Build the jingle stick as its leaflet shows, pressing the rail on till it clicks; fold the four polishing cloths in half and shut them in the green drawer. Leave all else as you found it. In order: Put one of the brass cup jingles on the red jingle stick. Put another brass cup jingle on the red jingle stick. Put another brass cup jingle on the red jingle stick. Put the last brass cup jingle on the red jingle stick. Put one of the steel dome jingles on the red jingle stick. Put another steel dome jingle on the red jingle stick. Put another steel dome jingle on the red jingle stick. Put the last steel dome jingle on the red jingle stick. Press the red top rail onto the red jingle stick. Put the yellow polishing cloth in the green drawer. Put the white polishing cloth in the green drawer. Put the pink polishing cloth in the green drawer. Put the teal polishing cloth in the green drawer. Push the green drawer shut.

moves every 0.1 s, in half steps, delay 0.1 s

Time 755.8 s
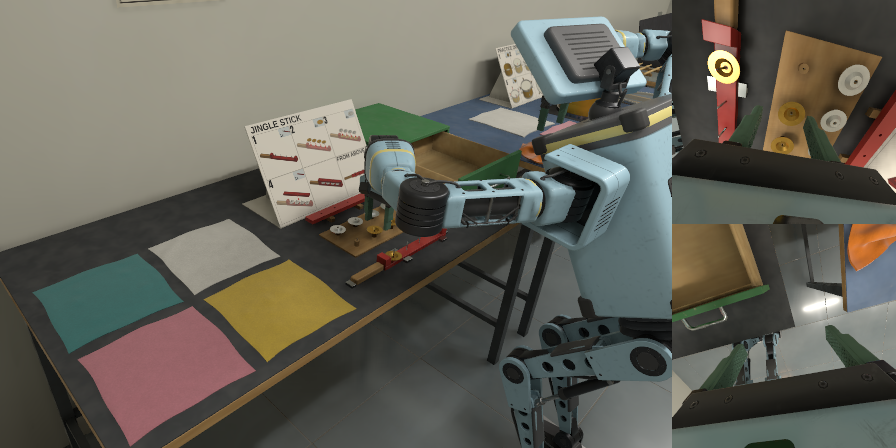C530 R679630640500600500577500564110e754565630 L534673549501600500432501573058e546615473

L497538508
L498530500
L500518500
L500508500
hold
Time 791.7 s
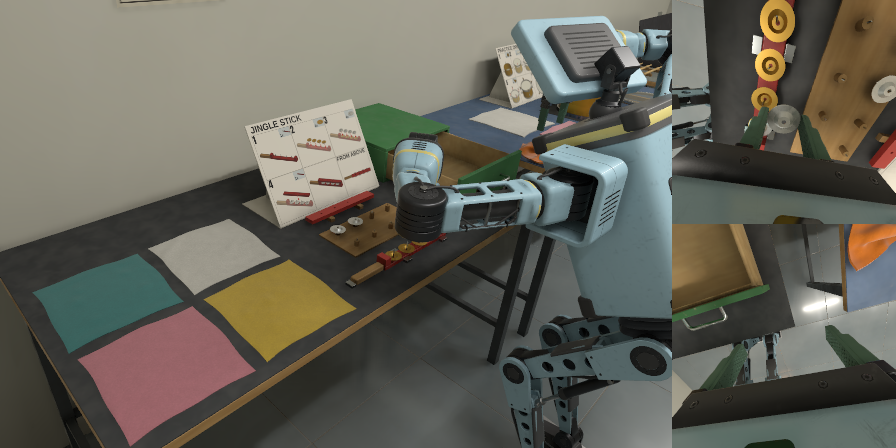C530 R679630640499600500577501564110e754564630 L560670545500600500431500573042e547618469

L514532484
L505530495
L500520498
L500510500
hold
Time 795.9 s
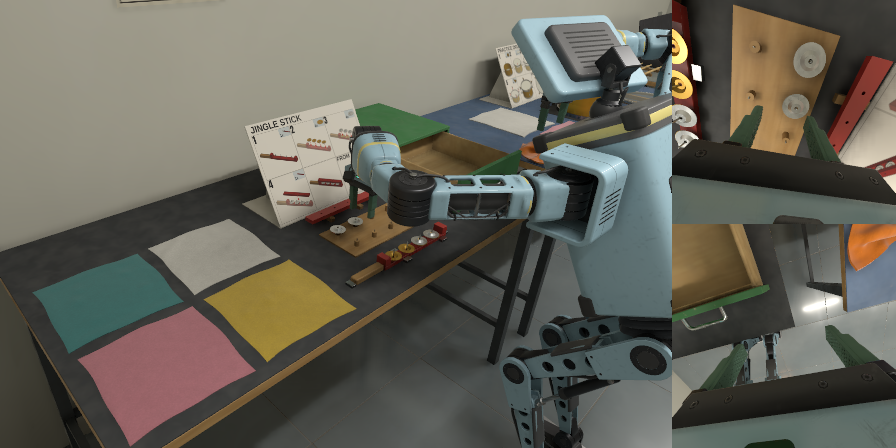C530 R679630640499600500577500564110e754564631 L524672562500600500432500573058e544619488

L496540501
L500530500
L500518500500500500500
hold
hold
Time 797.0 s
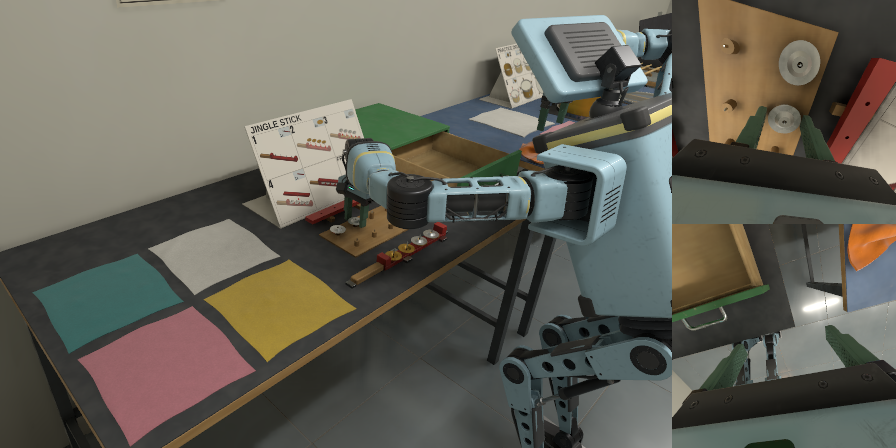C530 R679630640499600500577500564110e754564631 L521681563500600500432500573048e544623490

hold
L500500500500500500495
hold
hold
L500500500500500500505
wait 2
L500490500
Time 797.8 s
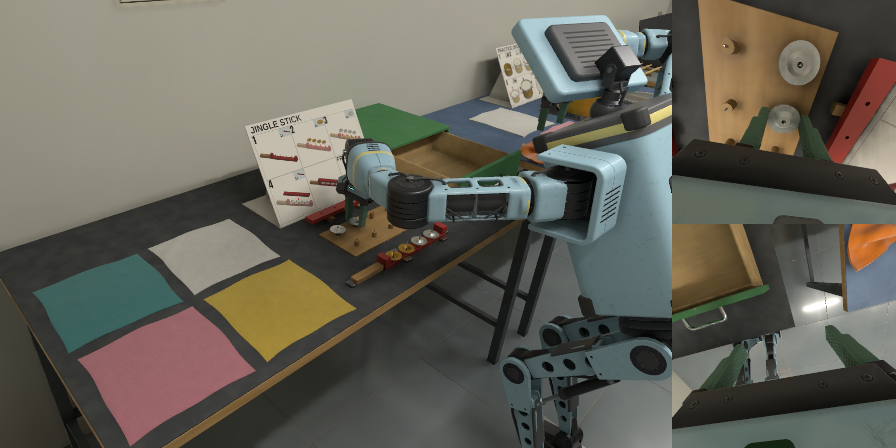C530 R679630640499600500577500564110e754564631 L521681563500600500432500573042e544623490

L500478500e498484500
L500464498
L505454495
L518456482
L534472468
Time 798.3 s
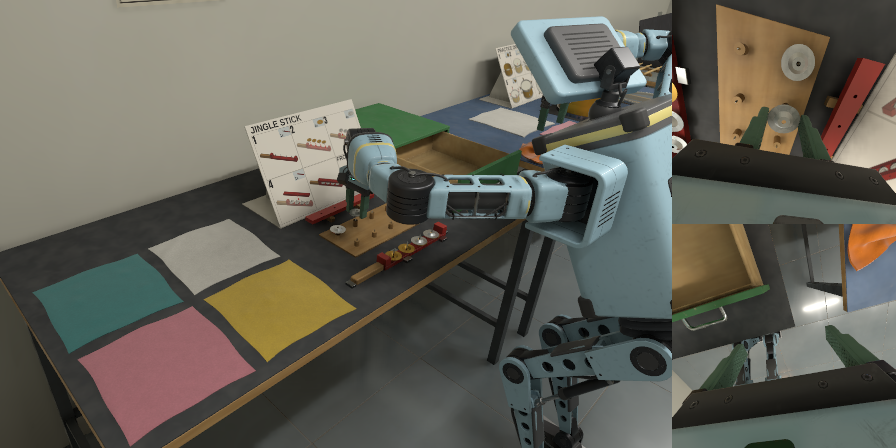C530 R679630640499600500577501564110e754564630 L523671562499600500432499573042e544618487

L544486457
L548494454
L551500452
L551502452
L549502450
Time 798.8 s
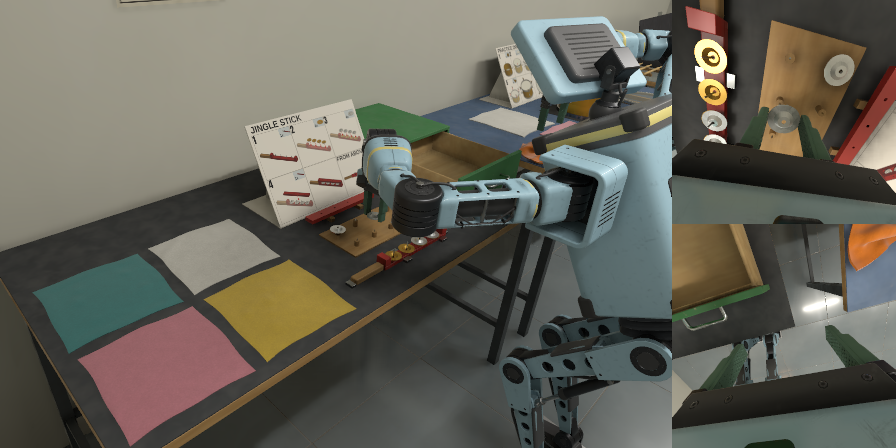C530 R679630640499600500577501564110e754564630 L536669549499600500432499573042e546618472

L549500450
L551500452
L550500454498500498500
L549504452
L546508456
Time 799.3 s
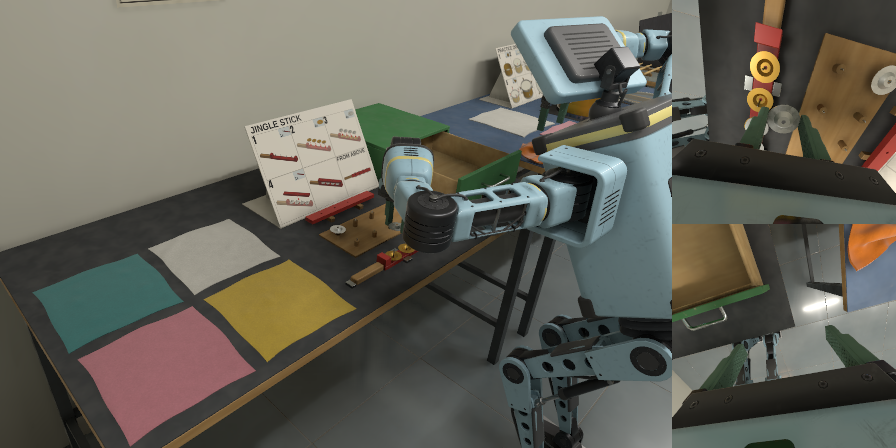C530 R679630640499600500577501564110e754564630 L548669537500600500432500573042e550618461

L532520470
L516532484
L505530495
L500520498
L500510500
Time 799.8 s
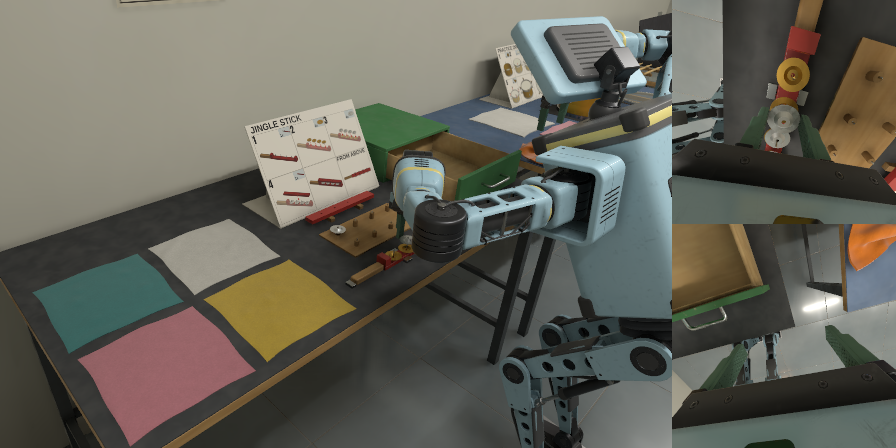C530 R679630640499600500577500564110e754564630 L554676531500600500432500573042e553619454

L500504500
hold
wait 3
L500502502
L500506502
L500508500
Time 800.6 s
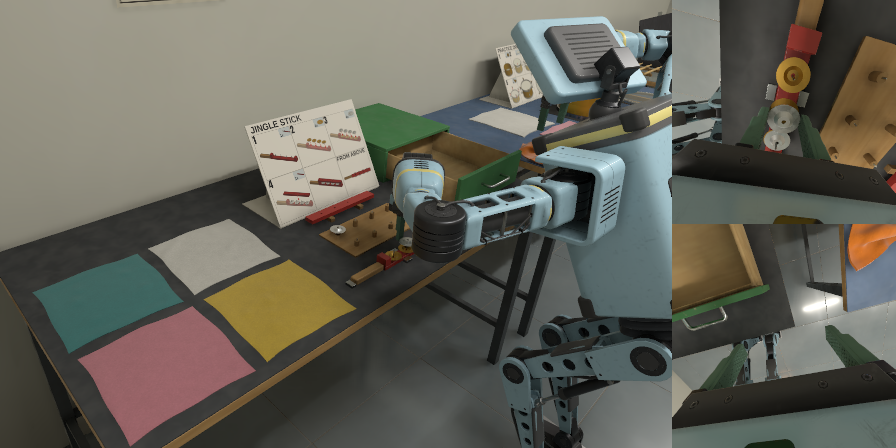C530 R679630640499600500577500564110e754564630 L554677531500600500432500573042e553619454

L500508500
L500508500
L500510500
L500510500
L500508500
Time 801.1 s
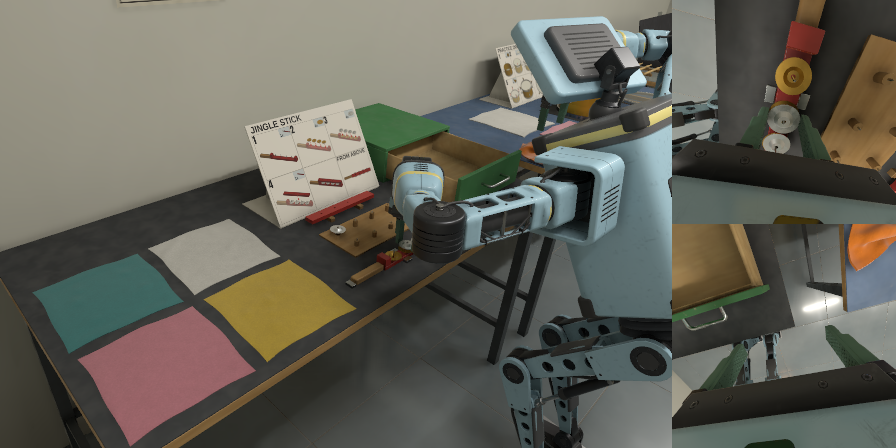C530 R679630640499600500577500564110e754564630 L554679531500600500432500573042e553620454

L500506500
L500504500
hold
hold
L500500500500500500516
hold
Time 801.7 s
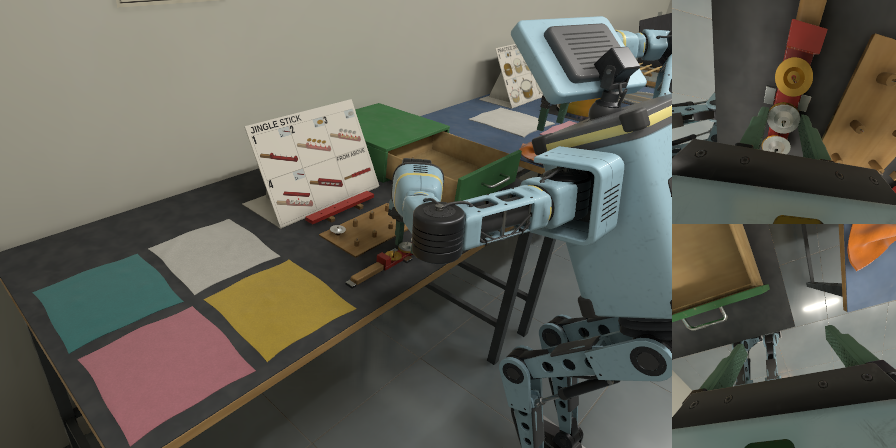C530 R679630640499600500577500564110e754564630 L554680531500600500432500573042e553620454

hold
hold
L500498500
L500490500
L500478500
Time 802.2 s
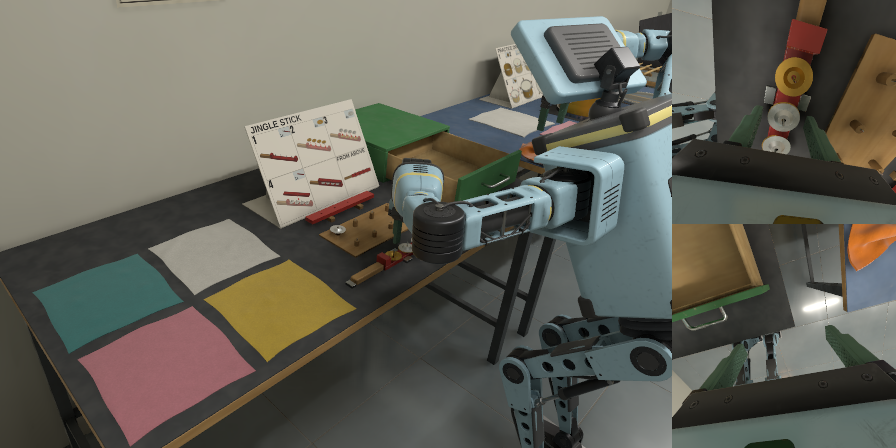C530 R679630640499600500577500564110e754564630 L554679531500600500432500573058e553620454

L496462501e498486498
L487454504
L466464514
L444480525500500500500
L431492531
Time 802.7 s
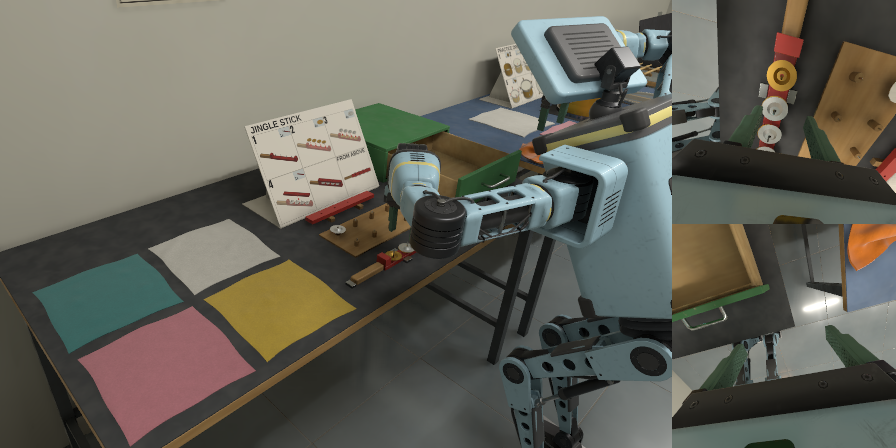C530 R679630640499600500577500564110e754564630 L549671533500600500432500573058e552618456

L429498531
L431500531
L431500531
L430500529e487496541
L430500529e489496541
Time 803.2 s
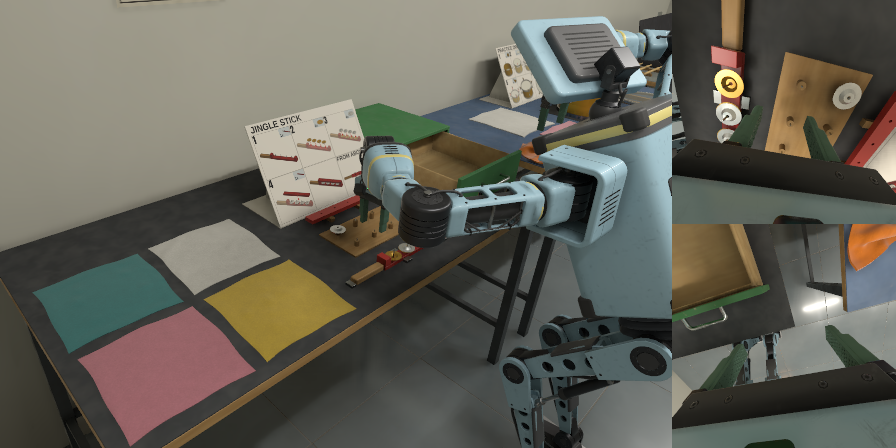C530 R679630640499600500577500564110e754564630 L528670543501600500432501573058e547618468

L429498531502500502500e488494545
L431502531e490502547
L436512528e489506551
L444526525
L466538516
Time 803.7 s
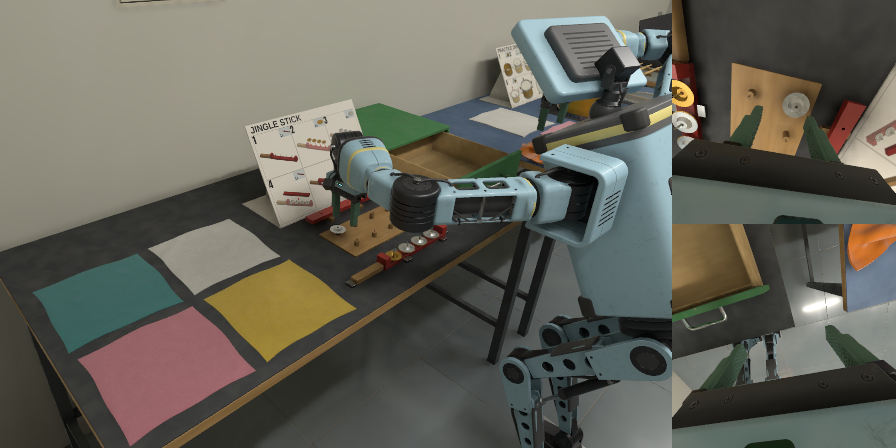C530 R679630640499600500577500564110e754564630 L510673551500600500432500573058e544619482

L487542504
L498536500
L500524500
hold
L502504500
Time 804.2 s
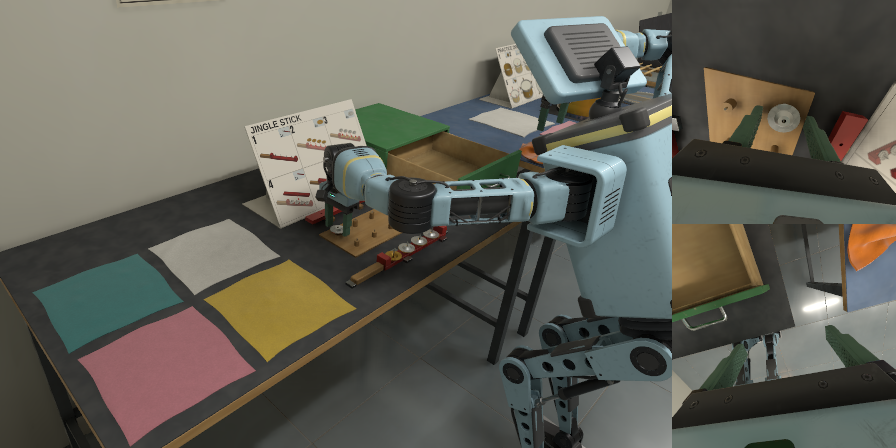C530 R679630640499600500577500564110e754564630 L508680552500600500432500573058e544622483

hold
hold
L500500500500500500495
hold
L500500500500500500495
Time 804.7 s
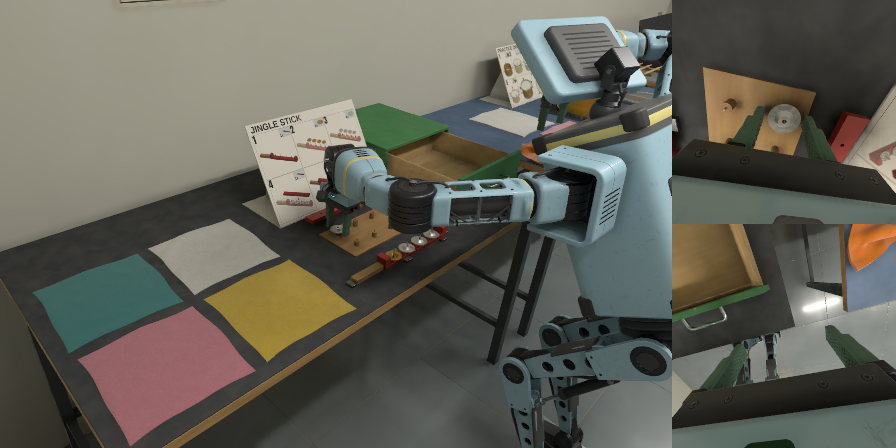C530 R679630640499600500577500564110e754564630 L508681552500600500432499573053e544622483

hold
L500500500500500500495
hold
L500500500500500500495
hold
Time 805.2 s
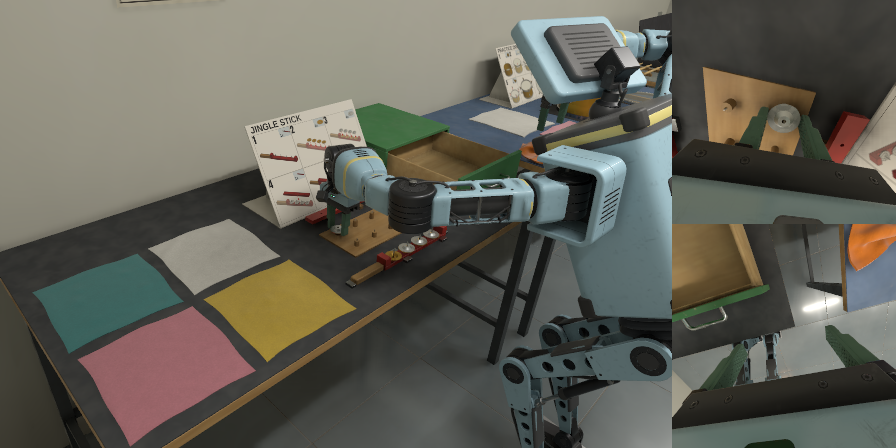C530 R679630640499600500577500564110e754564630 L508681552500600500432499573042e544622483

L500500500500500500495
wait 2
L500490500
L500478500
L500464498
L504454497
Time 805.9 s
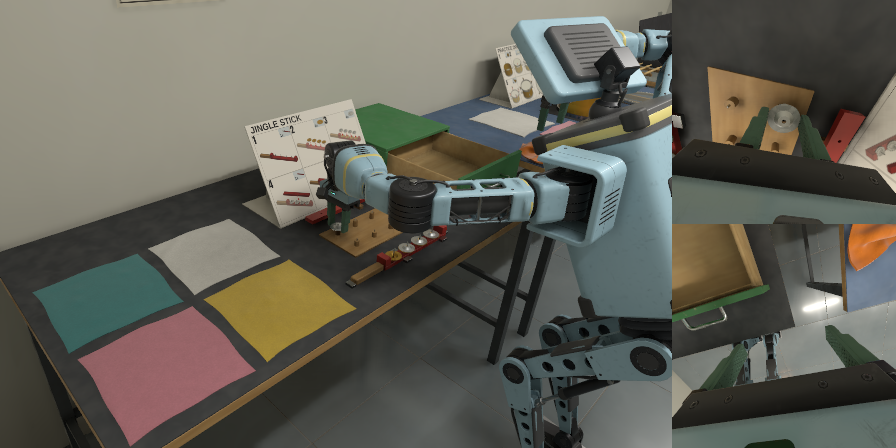C530 R679630640499600500577500564110e754564630 L508676551500600500432499573042e544620483

L520456485
L536470470
L546484460
L552494456e514494441
L556500457e516494442
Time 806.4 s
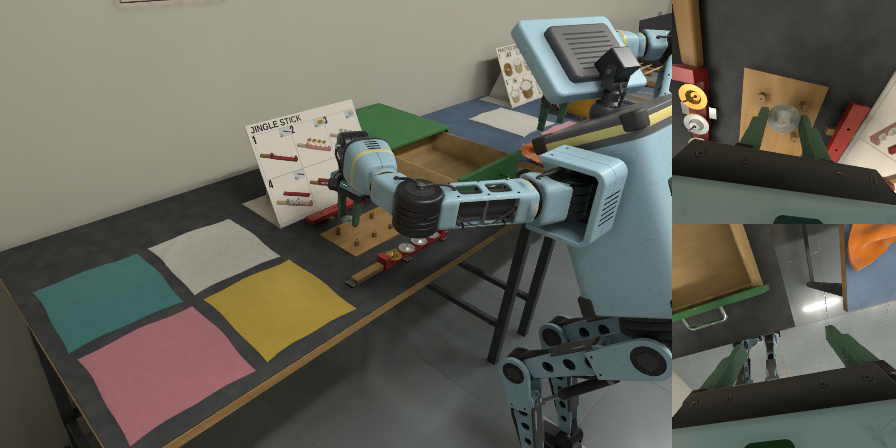C530 R679630640499600500577501564110e754564630 L517669545499600500432499573042e546618474

L556502457e517498444
L554502455498500498500e519500444
L552500454e521498446
L554500457e521496450
L554500457
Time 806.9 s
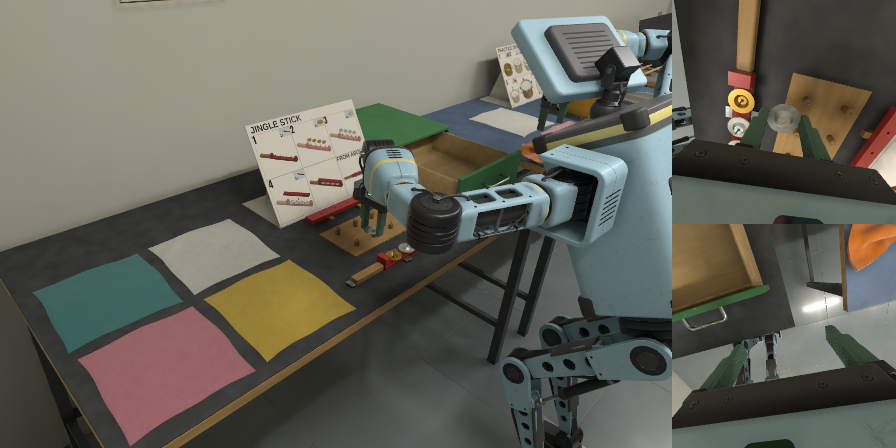C530 R679630640499600500577501564110e754564630 L532669532499600500432500573042e551618459

L554502457
L550508458
L534520472
L518532486
L507530495
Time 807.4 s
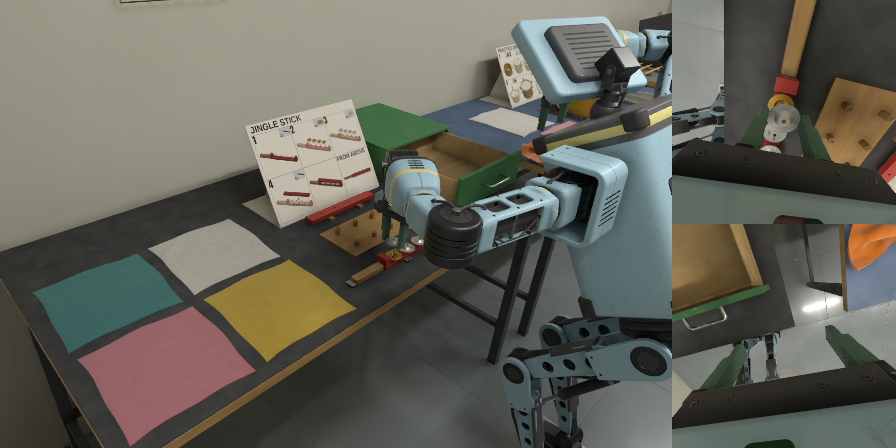C530 R679630640499600500577501564110e754564630 L544672522500600500432500573042e557617447

L500522498
L500510500
hold
hold
L500502502
hold
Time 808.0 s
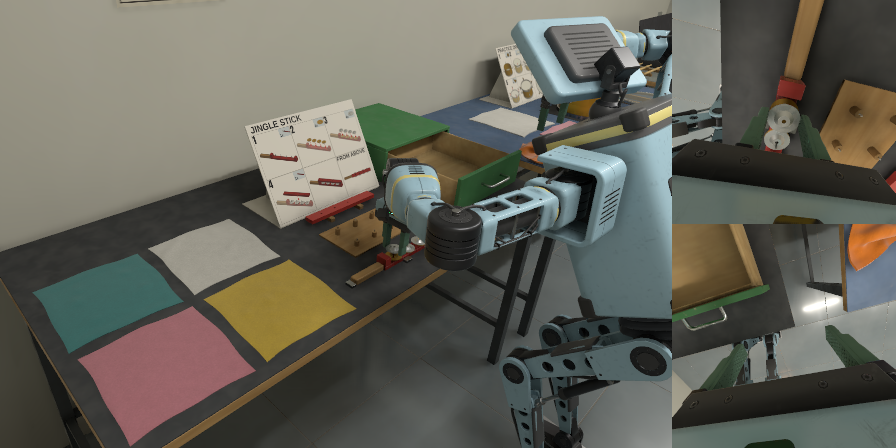C530 R679630640499600500577500564110e754564630 L544676522500600500432500573042e558618446

L500504500
L500506500
L500508500
L500510500
L500510500
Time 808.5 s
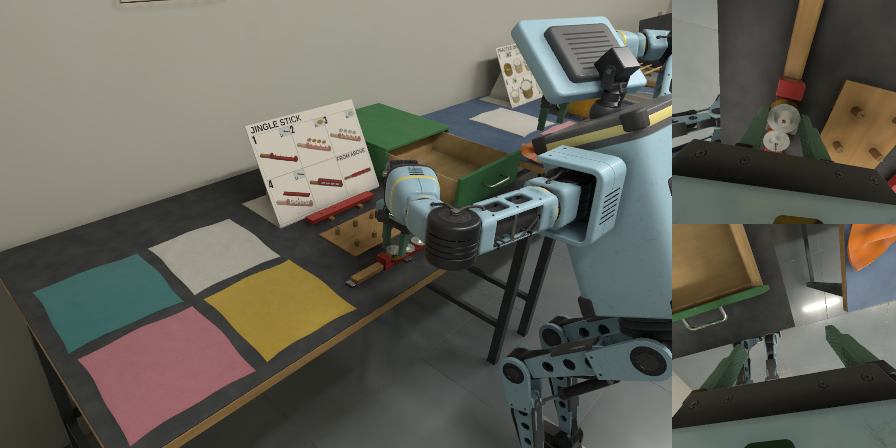C530 R679630640499600500577500564110e754564630 L544678522500600500432500573042e558618446

L500508500
L500508500
L500508500
L500506500
hold
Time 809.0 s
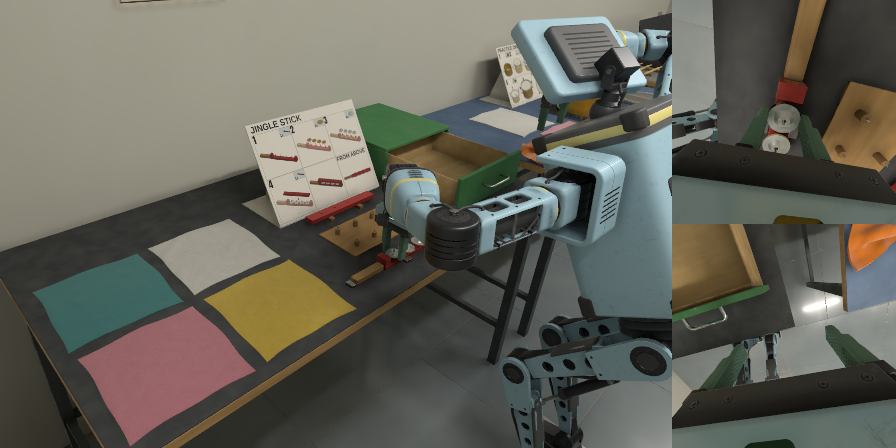C530 R679630640499600500577500564110e754564630 L544680522500600500432500573042e557618446

hold
hold
L500500500500500500516
hold
hold
hold
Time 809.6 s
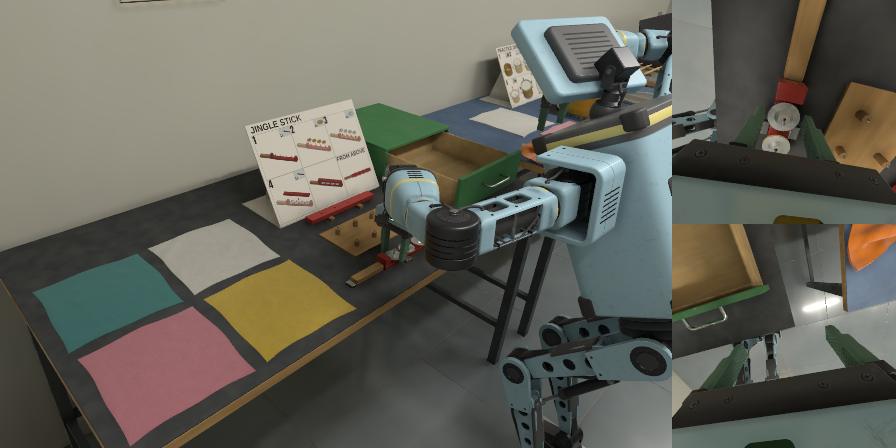C530 R679630640499600500577500564110e754564630 L544680522500600500432500573058e557618446

L500494500
L500484500
L500470502
L497452504
L489454519
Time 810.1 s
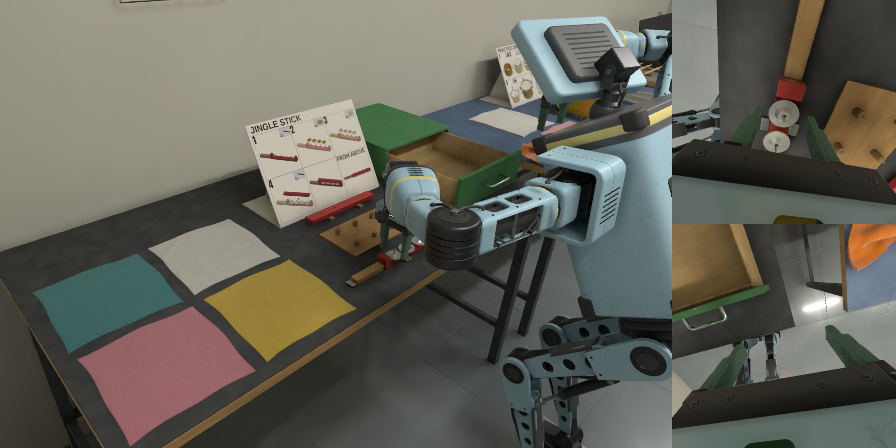C530 R679630640499600500577500564110e754564630 L544677522500600500432500573058e558618446

L476468545
L467484564
L465494570
L465500568500500500495e468496572
L465500568
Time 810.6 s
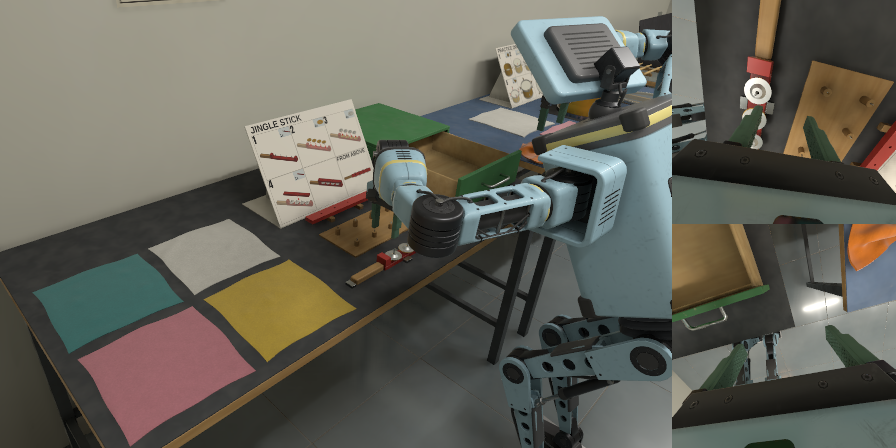C530 R679630640499600500577500564110e754565630 L537669537500600500432501573058e549618463

L465498570500500502495
L464500572
L465502570
L465500568502500500500
L465500570
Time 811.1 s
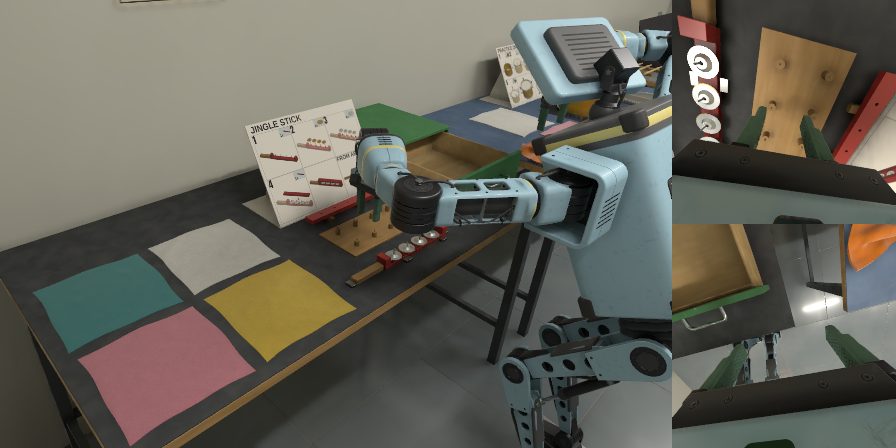C530 R679630640499600500577500564110e754565630 L527669556500600499432501573048e544618483

L465500570
L465500570500500502497e499494581
L463500570500500502497e505492581
L463500570e509496586
L465502570e517498585
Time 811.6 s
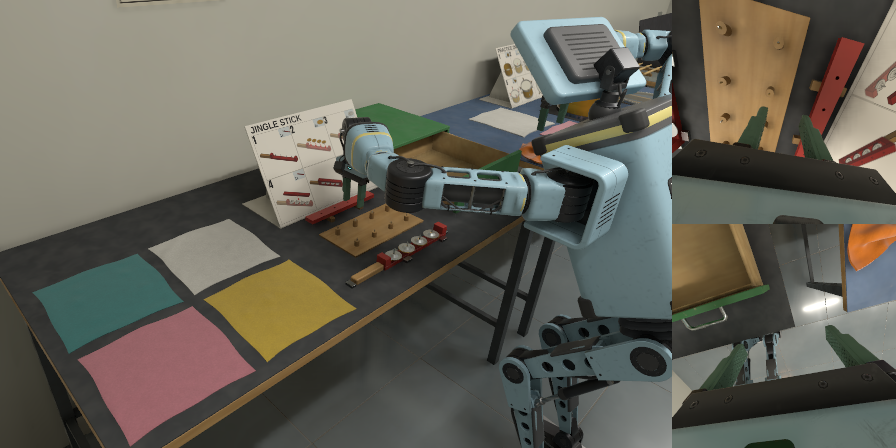C530 R679630640499600500577500564110e754564630 L517669575500600499432501573045e545617506

L470510559
L478520544
L487530522
L493524507
L498516500
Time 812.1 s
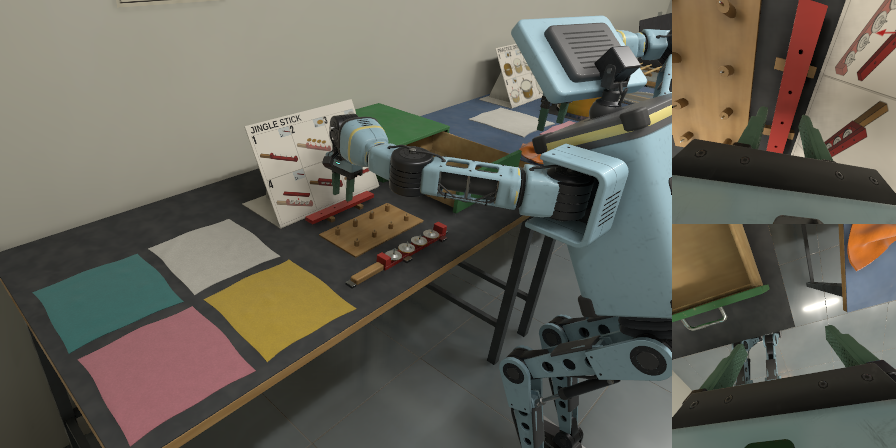C530 R679630640500600500577500564110e754564630 L512673587500600499432501573045e549619520

hold
L500502500
hold
hold
L500504500
L500510500
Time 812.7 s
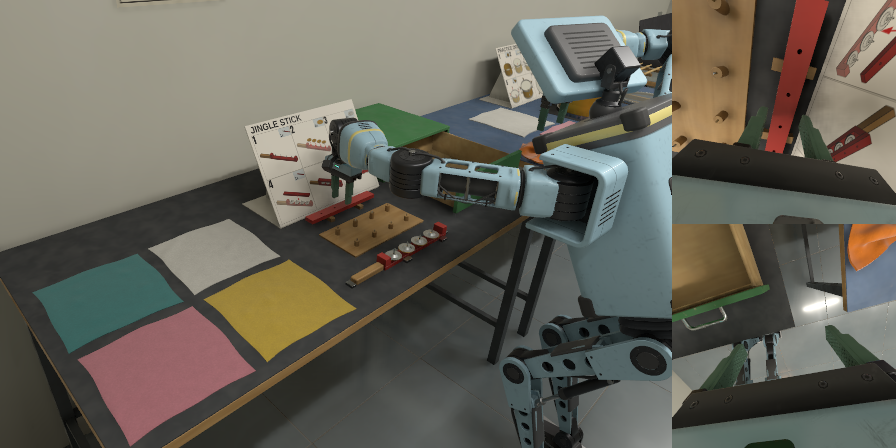C530 R679630640499600500577500564110e754564630 L511676587500600499432500573045e549620520

L500518500
L498524500
L498524500
L500522500502500498500
L500516500
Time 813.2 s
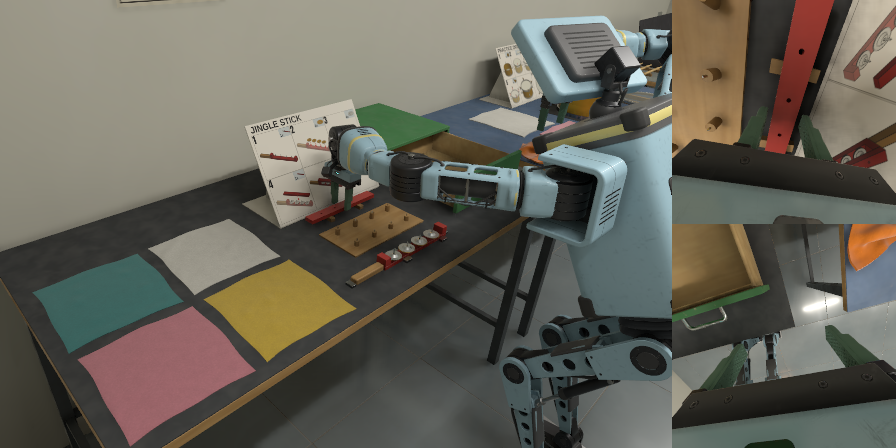C530 R679630640499600500577500564110e754564630 L511681587500600500432500573045e549622520

L498510500500500500500
hold
L500502500
hold
hold
L500500500500500500460
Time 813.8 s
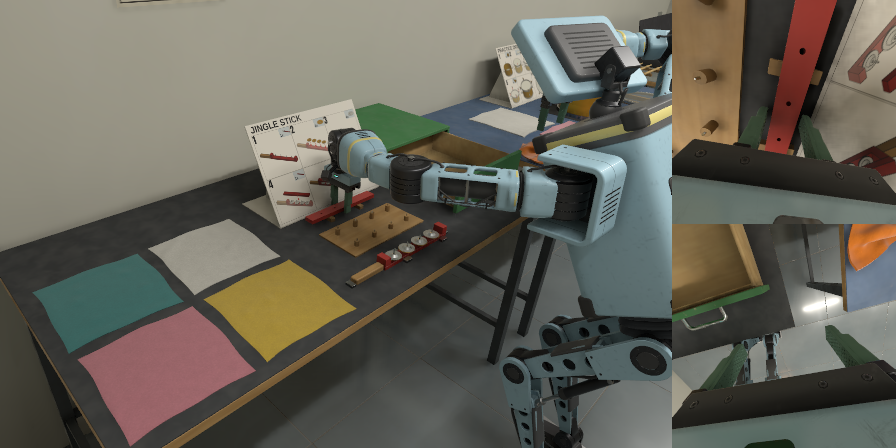C530 R679630640499600500577500564110e754564630 L511683587500600500432500573045e549624520

L500500500500500500460
L500500500500500500461
hold
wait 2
L502490498
L502478498
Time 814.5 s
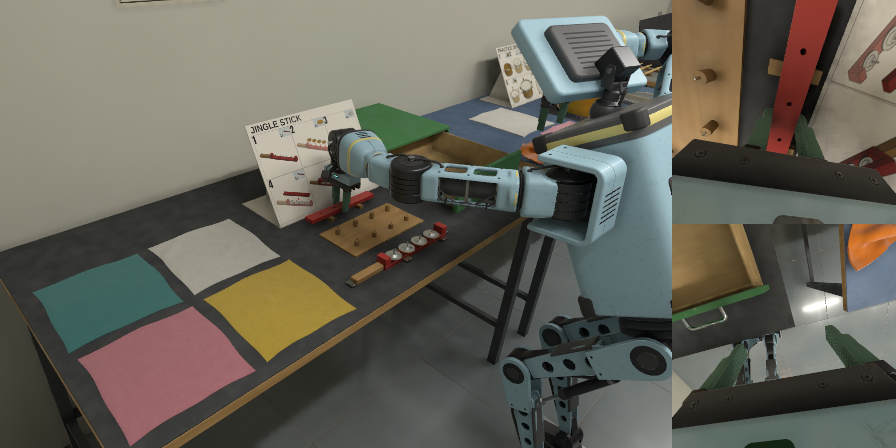C530 R679630640499600500577500564110e754564630 L511682587500600500432500573031e549623520

L503462496
L507452493
L514448484e490472470
L524454473
L537472461
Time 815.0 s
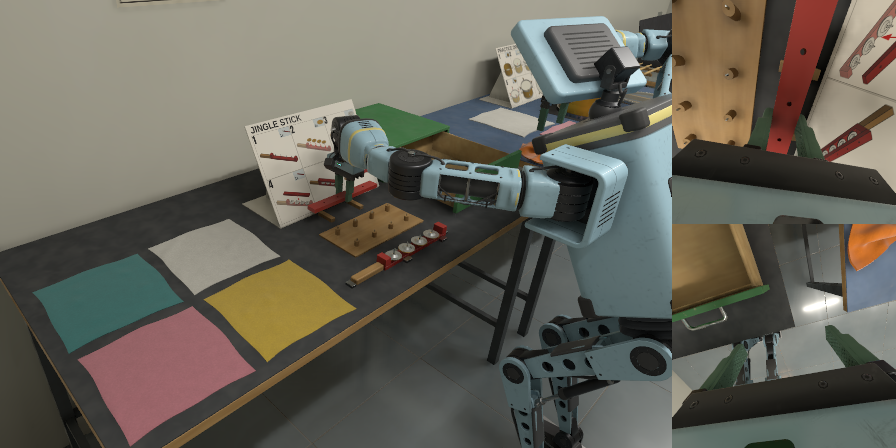C530 R679630640499600500577501564110e754564630 L513672584500600500432500573031e547619516

L544490453
L547500450
L549500450
L549502448e496498435
L549502448e500498439
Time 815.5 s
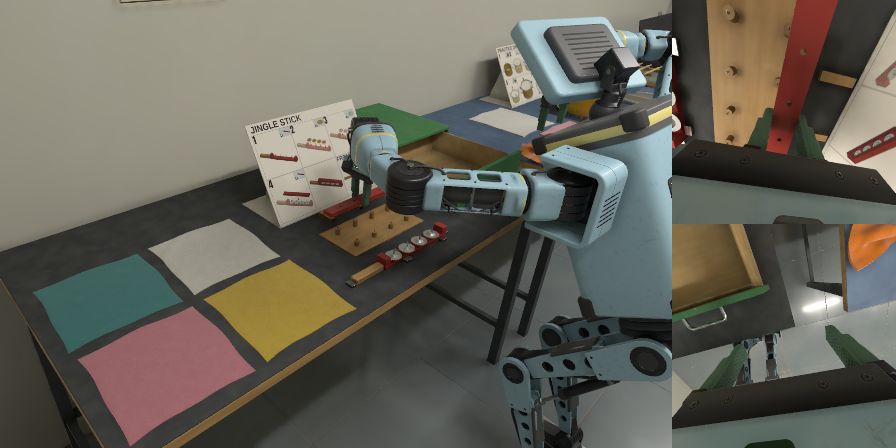C530 R679630640499600500577501564110e754565630 L526669571500600500432499573031e544618498

L549500450e502498442
L549502450
L549502448
L547498450
L547500448
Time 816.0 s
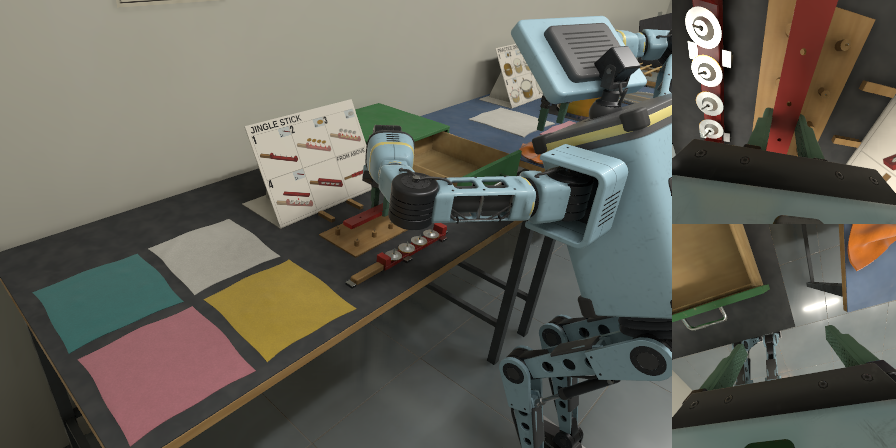C530 R679630640499600500577501564110e754564630 L540669556500600501432500573031e545618478

L547500450
L549500450
L549500450
L547500450
L545504451498500500500
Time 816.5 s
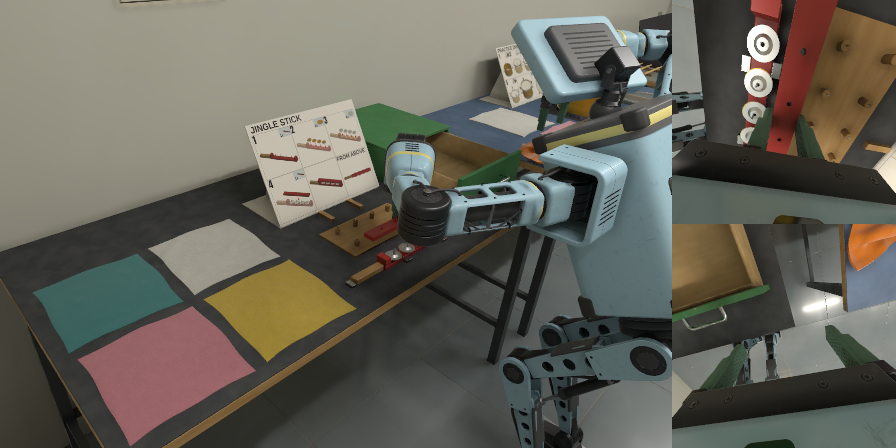C530 R679630640499600500577501564110e754564630 L553669542500600501432500573031e549618464

L535514462
L523522477
L511522489
L503518496
L500510500
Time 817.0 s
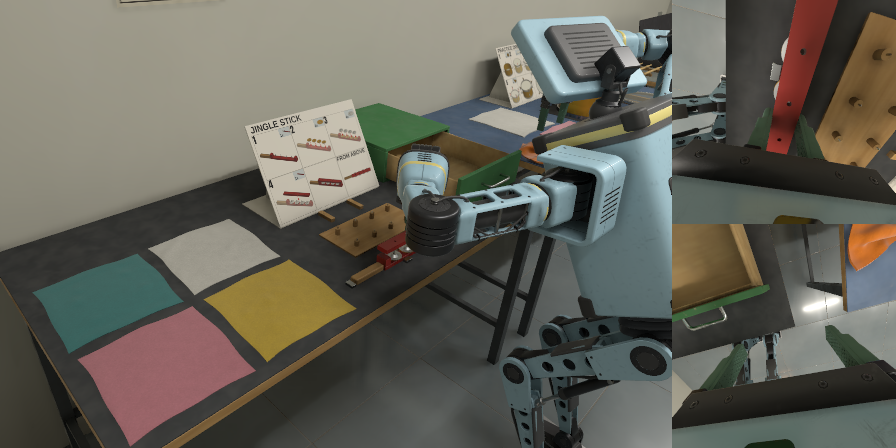C530 R679630640499600500577501564110e754564630 L559674536500600500432500573031e551619459

hold
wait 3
L498502500
hold
L500504500
hold
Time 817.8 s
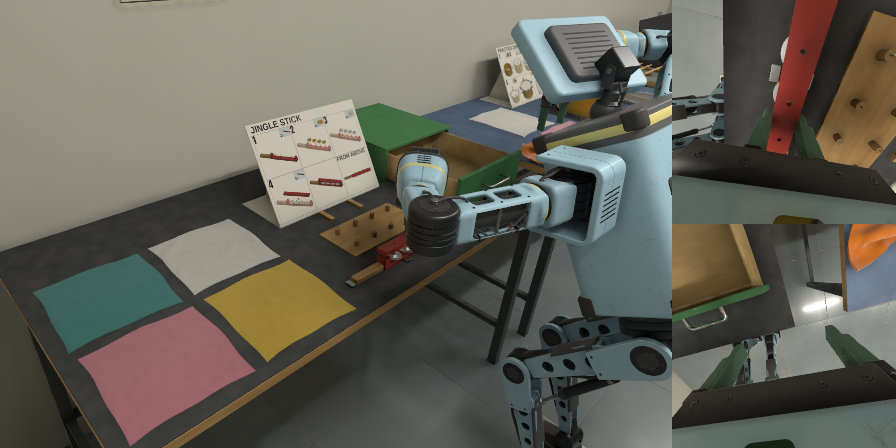C530 R679630640499600500577500564110e754564630 L559675536500600500432500573031e551619459

L500504500
L500504500
L500504500
L500504500
L500504500
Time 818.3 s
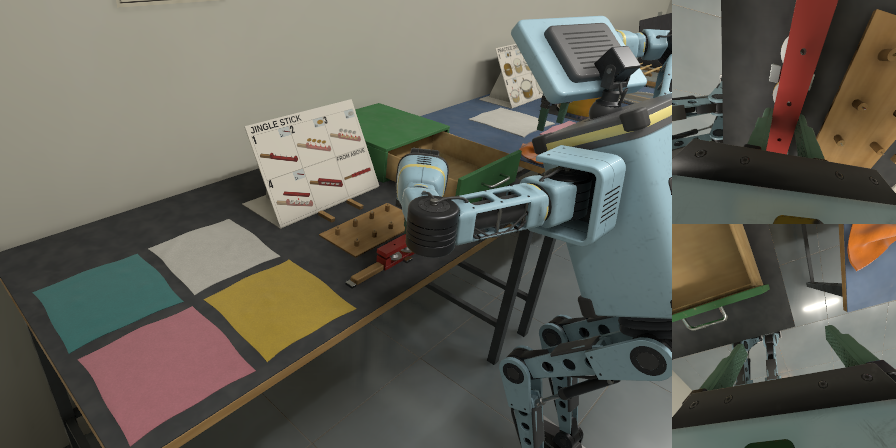C530 R679630640499600500577500564110e754564630 L559676536500600500432500573031e551620459

hold
L500502500
L500504500
L500504500
L500504500
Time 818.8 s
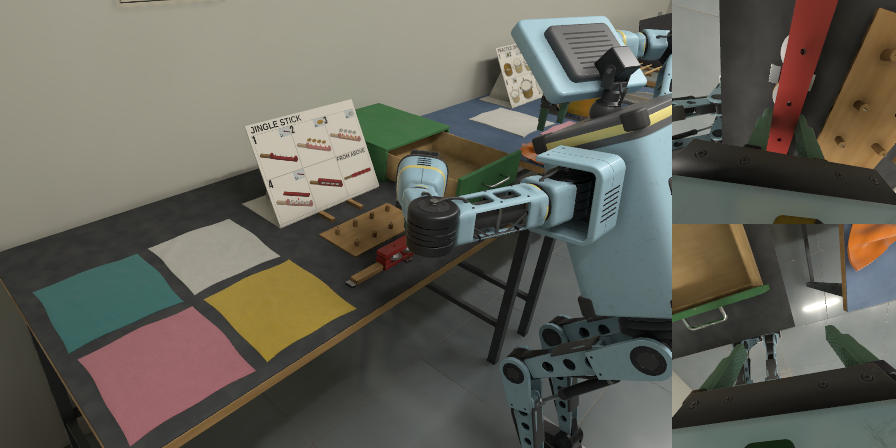C530 R679630640499600500577500564110e754564630 L559677536500600500432500573031e551620459

L500502500500500502500
hold
hold
L500506500
L500512500
L498516500
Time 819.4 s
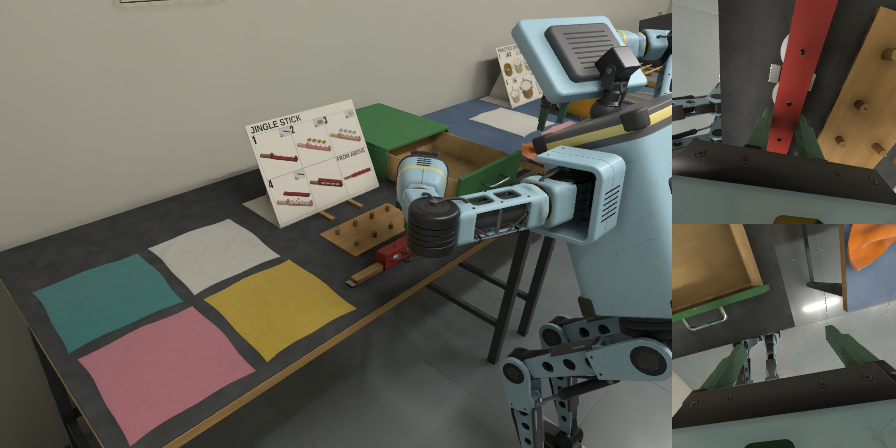C530 R679630640499600500577501564110e754564630 L559677536500600500432500573031e551620459

L498520500
L500524500
hold
L500524500
hold
L500526500
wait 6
L500524500
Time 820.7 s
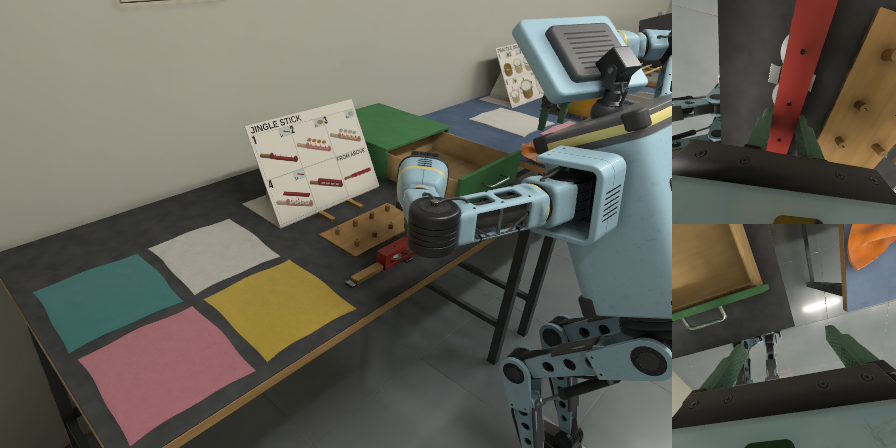C530 R679630640499600500577501564110e754564630 L559677536500600500432500573031e551620459

L500522500
hold
L500520500
hold
hold
L500518500
L500514500
L500510500
L500506500
L500504500
L500502500
L500500500
L500498500
hold
hold
L500498500500500500525
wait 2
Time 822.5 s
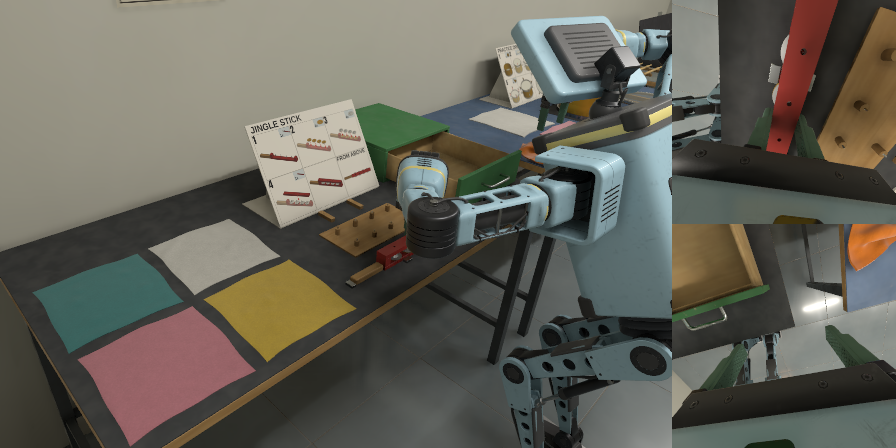C530 R679630640499600500577500564110e754564630 L559677536500600500432500573032e551620459

hold
hold
hold
L500494500
L500482500
L500464500
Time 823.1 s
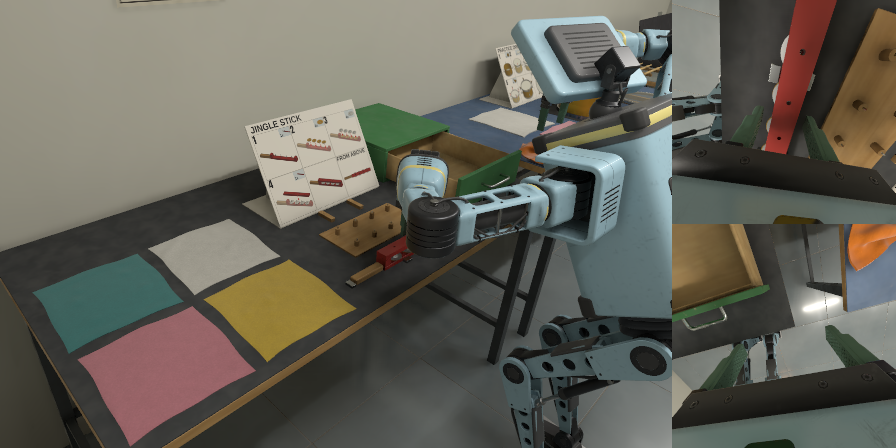C530 R679630640499600500577500564110e754564630 L559675536500600500432500573056e551620459

L500446500
L493434493
L483428480
L467438463498500502500
L450460447495500505500
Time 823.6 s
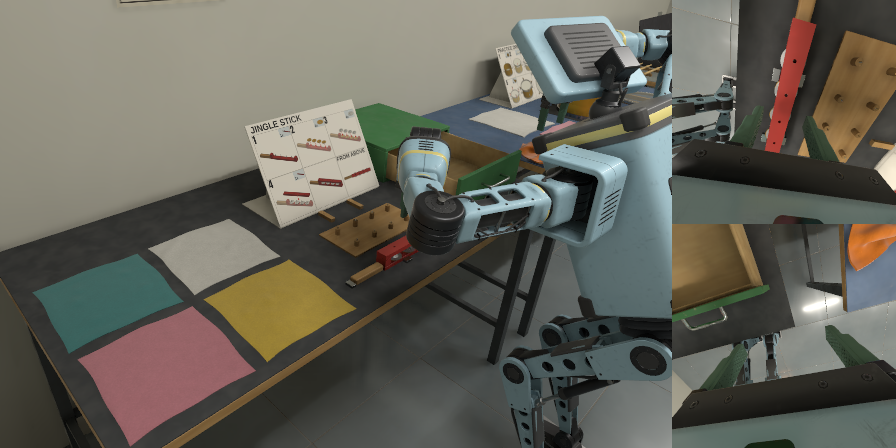C530 R679630640499600500577500564110e754564630 L556659533499600500432499573056e551617457

L440478436493500509500
L434484431488500513500
L434484431486500514500
L436484433486500516500
L436484431485500518500
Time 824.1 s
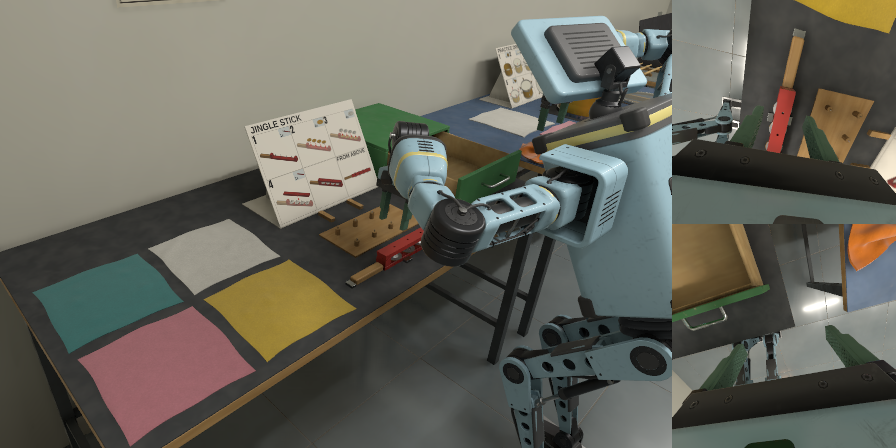C530 R679630640499600500577501564110e754564630 L537652513488599490432499573056e559615445

L434484431486500516500
L434482431486500516500
L436482433485498518500
L436484433485498518500e515504482
L436484433486500516500e515504480
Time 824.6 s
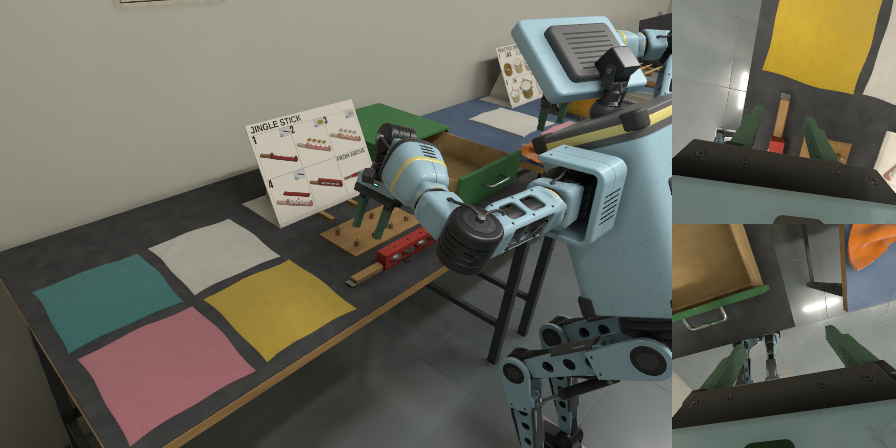C530 R679630640499600500577501564110e754565630 L519648495472593477432498573056e564615438

L436482431486500516500e512504483
L436480433486500516500
L436482433486500516500
L436482433485500518500
L436480431485500518500
